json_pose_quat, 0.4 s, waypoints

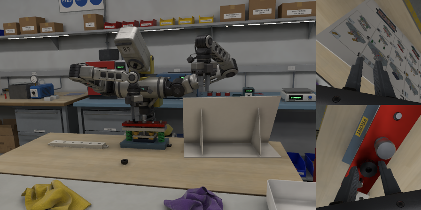R 295 42 143, 0 0 -100, 74 68 0, 35. L 334 395 296, 0 0 -100, -66 75 0, 19. Base. Camera 1564 522 467, -95 -27 -19, -26 96 -4
{"right": {"position": [0.295, 0.042, 0.143], "rotation": [0.002, 0.403, 0.915, 0.000], "gripper": 0.035}, "left": {"position": [0.334, 0.395, 0.296], "rotation": [0.002, -0.351, 0.936, 0.001], "gripper": 0.019}, "base": [0.000, 0.000, 0.000]}

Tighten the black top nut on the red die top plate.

{"right": {"rotation": [0.002, 0.015, 1.000, 0.001]}, "left": {"position": [0.333, 0.395, 0.296]}}
